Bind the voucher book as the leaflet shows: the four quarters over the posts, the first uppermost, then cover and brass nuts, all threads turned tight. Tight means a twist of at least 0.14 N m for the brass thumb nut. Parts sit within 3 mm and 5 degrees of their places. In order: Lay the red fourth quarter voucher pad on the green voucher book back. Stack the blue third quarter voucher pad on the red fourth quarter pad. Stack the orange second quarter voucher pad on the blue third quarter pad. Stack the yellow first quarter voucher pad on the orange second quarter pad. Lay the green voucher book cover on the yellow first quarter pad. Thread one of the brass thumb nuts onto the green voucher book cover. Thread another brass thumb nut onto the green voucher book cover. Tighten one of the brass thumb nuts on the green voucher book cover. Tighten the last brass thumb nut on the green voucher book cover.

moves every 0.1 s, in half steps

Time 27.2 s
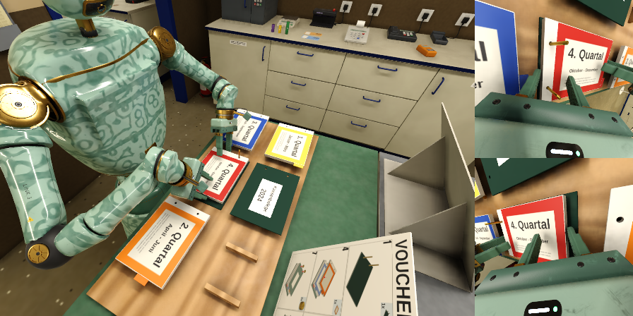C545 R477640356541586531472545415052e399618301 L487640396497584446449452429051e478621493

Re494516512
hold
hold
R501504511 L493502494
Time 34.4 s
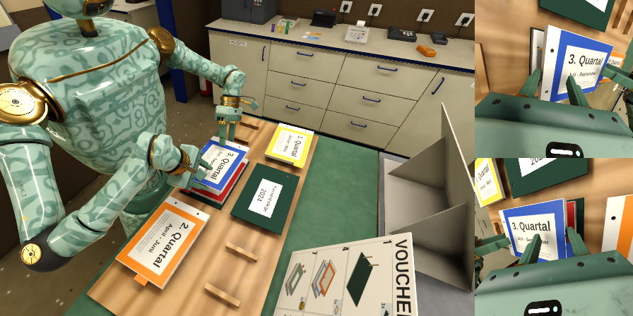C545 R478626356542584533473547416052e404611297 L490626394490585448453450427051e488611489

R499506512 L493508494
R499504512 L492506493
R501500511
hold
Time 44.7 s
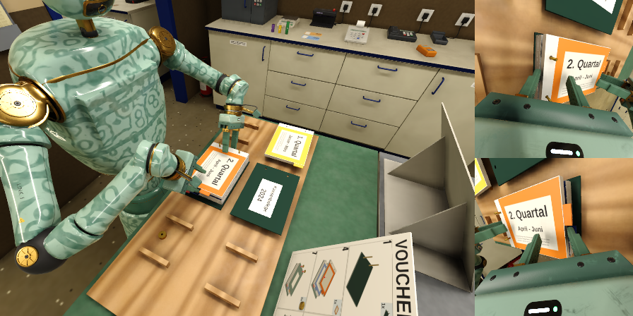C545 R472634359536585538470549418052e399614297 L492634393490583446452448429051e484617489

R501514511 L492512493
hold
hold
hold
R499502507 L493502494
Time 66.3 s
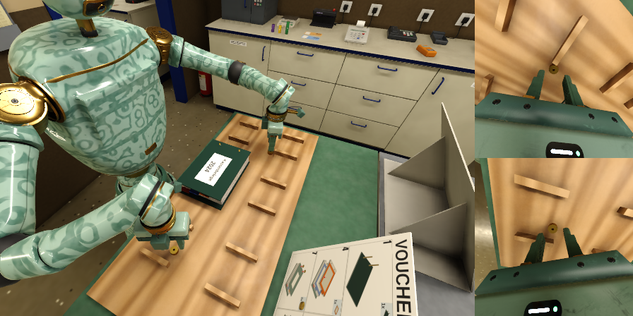C545 R460636308500600500600500503037e393603288 L532636403500600499487499401037e501594469

R498498501500502500500
R498500501
R498504501 L500506500
R498512501e497516508 L501514502
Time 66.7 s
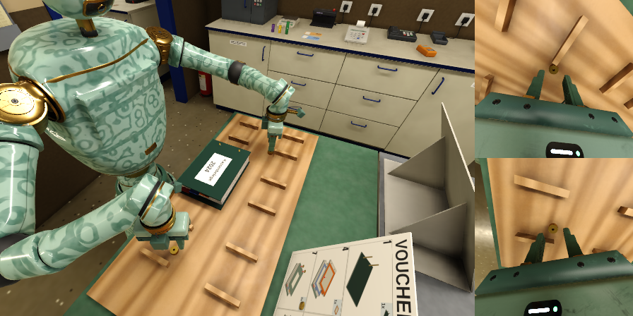C545 R459637308500600500600500502037e393603289 L532637403500600499487500401037e501594469

R498522501 L501522502
R498528501 L501528502
R498528501 L500530500
R496526502 L500528500
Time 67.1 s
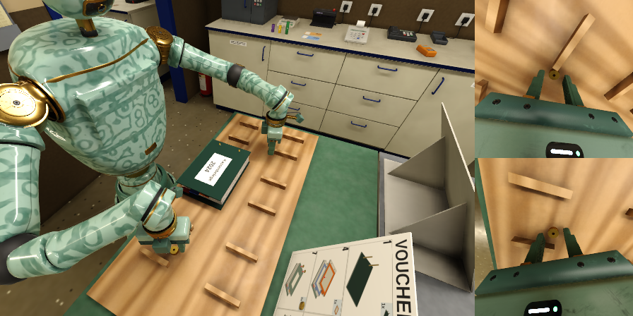C545 R459642308500600501600500502037e392608291 L532643403500600499487499401037e500597468

R498518501 L501518502502500499500
R498510501 L501510502
L500504500
R500500500500500500477 L498500501500500500478
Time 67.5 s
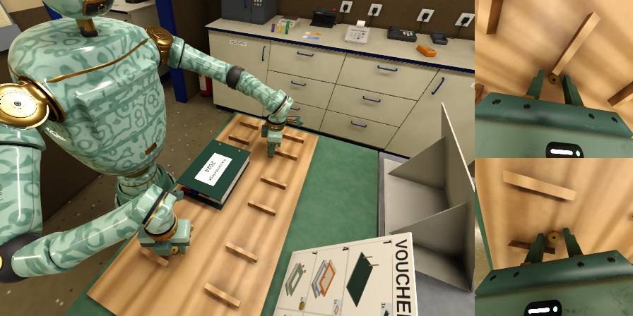C545 R459645309500600501600500502037e391610292 L532646403500600500487500401037e499599468

hold
hold
hold
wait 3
R498488501 L500490500
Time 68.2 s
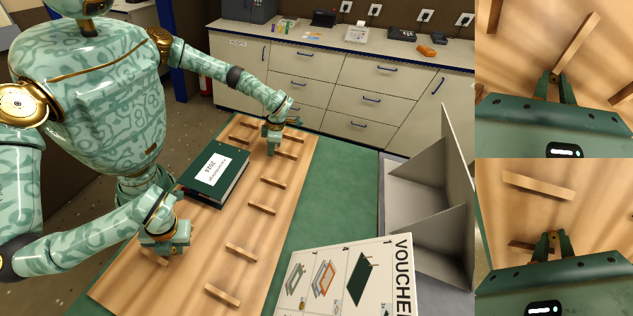C545 R459645309500600501600500502021e392610292 L532646403500600500487500401021e499599468

R498476501499498498500 L497480499
R503464505499488498500 L492462497498496501500
R506456513500472500500 L484444494498490501500
R512458521501450502500e528464489 L471430490500482500500
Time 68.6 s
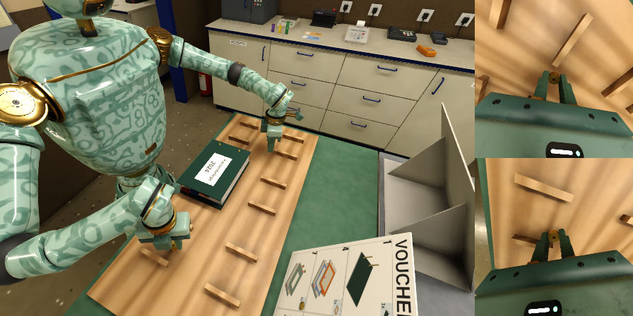C545 R460638310500600500599500513021e394605290 L531638402500600499490499400021e501594469

R517464527500430500500e534466493 L454426482500474500500
R522470532500420500500e537472498 L436436473501468502500
R522474536500414500500e538474500 L421454469501464502500
R522474536500412500500e537478504 L415476465501464502500
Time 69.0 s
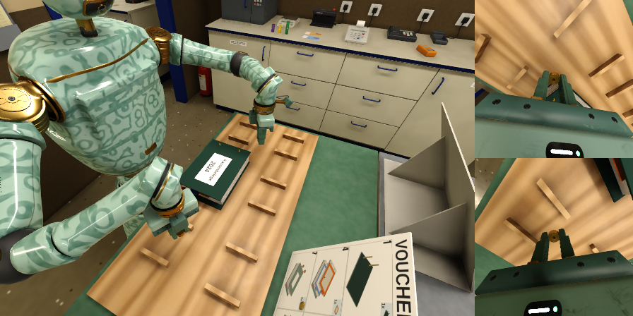C545 R464632316500600500576500565021e401598289 L518625397501600500512500401021e504584468

R522474536500412500500e537478507 L418494466499468503500
R523472535502412499500e537474507 L434502474499476503500
R523474534502414499500e535478508 L457504485500484500500
R523476534500414500500e536478512 L479502492
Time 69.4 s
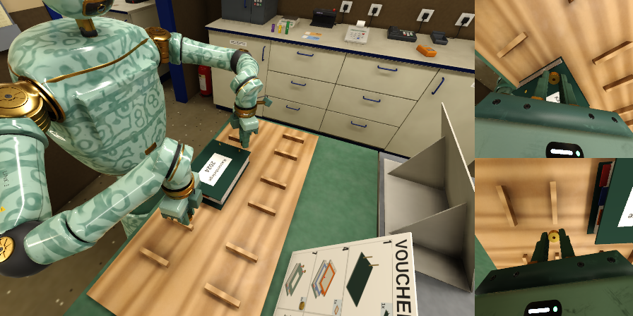C545 R469626324500600500520500598021e409593290 L504625392500600500531500405021e504582465

R522478536500414500500e536476512
R522482536500416500500e534484515
R520492533502424499500e530494517
R516498525502442499500e522502514 L500500500498500501500
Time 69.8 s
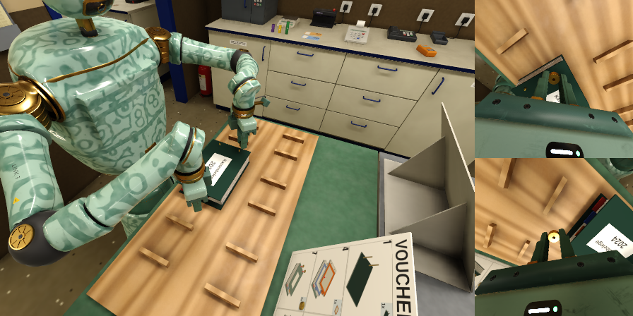C545 R474623331499600500459500591021e417590294 L503625392500600500531500405021e504581464

R510502517500462500500e514502511
R504500509500480500500e507500506 L498498501500500500500
hold
hold
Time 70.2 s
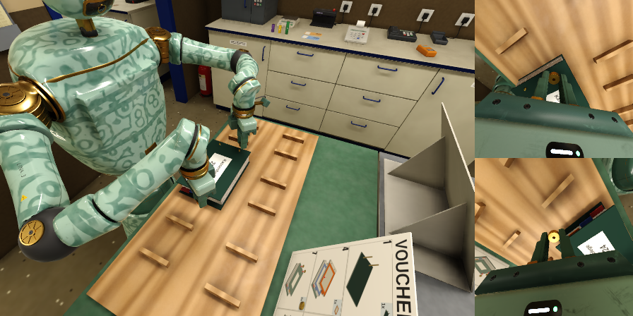C545 R476623334500600500443500582021e419590295 L503625392500600500531500405021e504582465

hold
hold
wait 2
L497502499
L496506500
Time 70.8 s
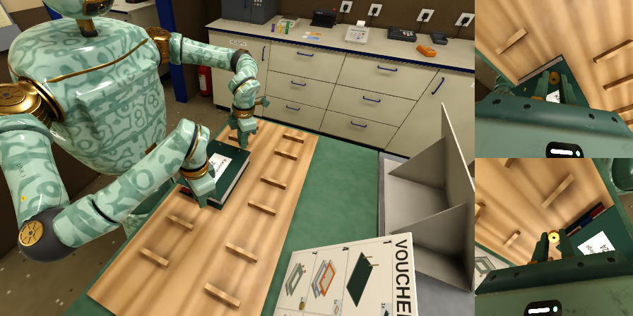C545 R476623334500600500443500582021e419590295 L503625392500600500531500405021e504582465

L491512500
L487516502
L489514501
L493510499
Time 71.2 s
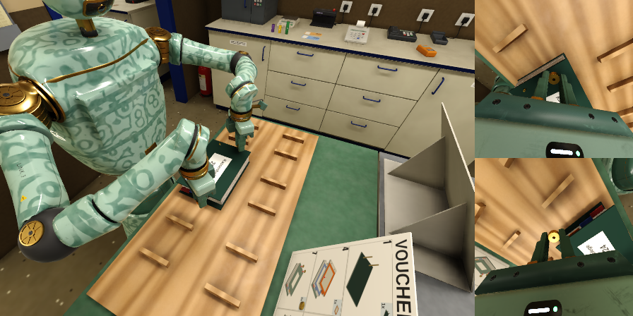C545 R476623334500600500444500583021e419590295 L501628392500600500531500405021e504584465

hold
L498500501
hold
L498500501
hold
L498500501
